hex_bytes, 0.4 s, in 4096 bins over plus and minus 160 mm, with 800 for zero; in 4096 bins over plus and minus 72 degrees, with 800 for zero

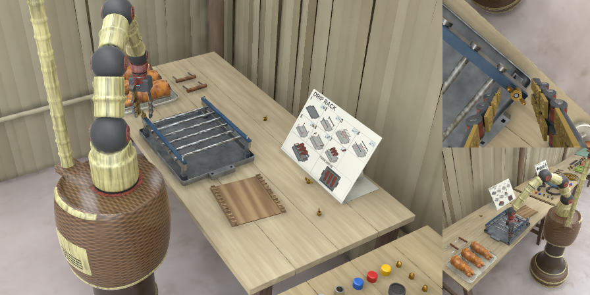R -343 1330 2116, 1 100 0, -96 1 28, 48. Base. Camera 1462, 0 58 81, 100 0 0

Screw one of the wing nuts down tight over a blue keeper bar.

7F17F98307FD7F8802EFF800800800
